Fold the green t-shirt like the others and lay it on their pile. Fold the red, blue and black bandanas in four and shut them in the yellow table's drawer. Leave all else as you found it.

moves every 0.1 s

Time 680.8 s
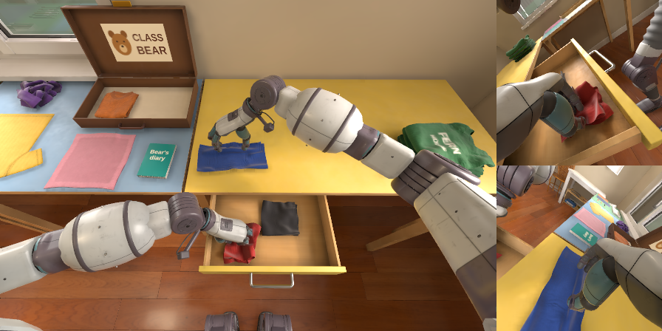C558 R486655362499600500400499499070t522513653i530603655m506604654e604607302 L489691288500600500400500499016t522458651i529422653m506422653e361614249 E500558

L497481500t500504501
L499469501t500503502e494489508
R500500500 L499464500t500505502i501498501m500497501
L498464499500499500500t500504501
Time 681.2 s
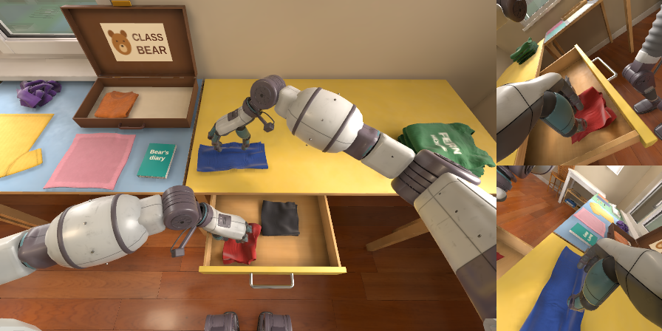C558 R486655362499600500400499499070t522513653i530603655m506604654e604607302 L488679288498600501400498499023t522463653i530420654m506420654e359610250 E500558

L496464500500497499500
L491467502499495498500
L486469504499494497500
L480472505500493497500
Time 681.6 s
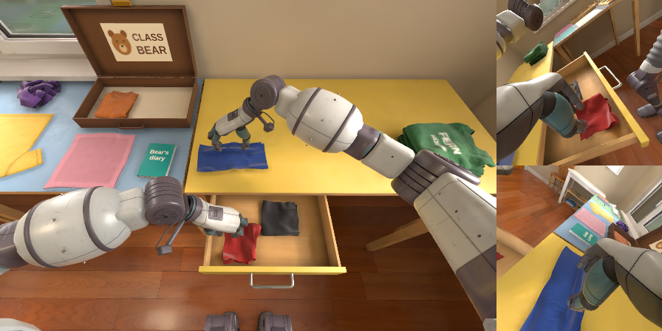C558 R486655362499600500400499499070t522513653i530603655m506604654e604607302 L484666289502600500400502492026t521465653i530419655m506419655e353603249 E500558

L477474506500492497500
L473478507500492497500
L471481508501491496500
L468485508501490496500
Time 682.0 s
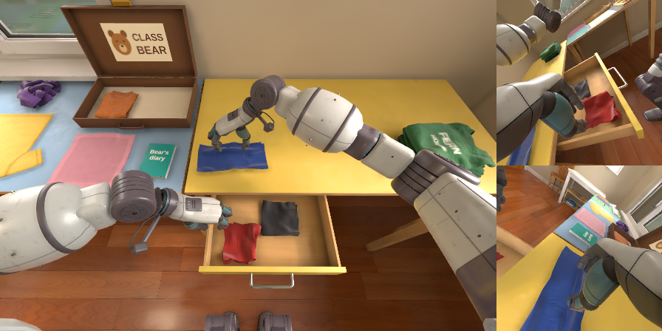C558 R486655362499600500400499499070t522513653i530603655m506604654e604607302 L474657292506600502402507480026t521465653i530419655m506419655e344590242 E500558

L467489507501489495500
L466492508502490495500
L465493507502490495500
L465495508501490496500
